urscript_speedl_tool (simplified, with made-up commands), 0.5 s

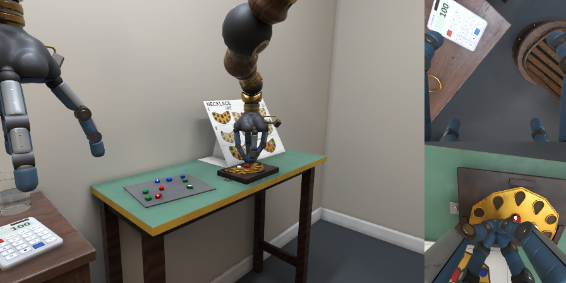R 148 269 1023, 1 100 0, -100 0 -9, 4, tips 0 -11 181, 11 0 181, 0 13 181, -12 1 181. L -281 100 380, 0 100 0, 78 0 63, 195, tips 0 110 179, 110 0 179, 0 -110 179, -110 0 179. Camera 323, 0 20 98, 100 0 0

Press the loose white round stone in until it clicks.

right: speedl(in_tool([0.001, 0.000, 0.037, 0.00, 0.00, 0.00]), a=5)
right: rq_move(255)
right: set_thumb([0.000, 0.013, -0.008])
right: set_index([-0.015, 0.000, -0.011])
right: set_middle([0.000, -0.015, -0.010])
right: set_ring([0.016, -0.001, -0.010])
left: speedl(in_tool([-0.001, -0.001, 0.000, 0.00, 0.00, 0.00]), a=5)
left: rq_move(0)
left: set_thumb([0.000, 0.000, 0.000])
left: set_index([0.000, 0.000, 0.000])
left: set_middle([0.000, 0.000, 0.000])
left: set_ring([0.000, 0.000, 0.000])
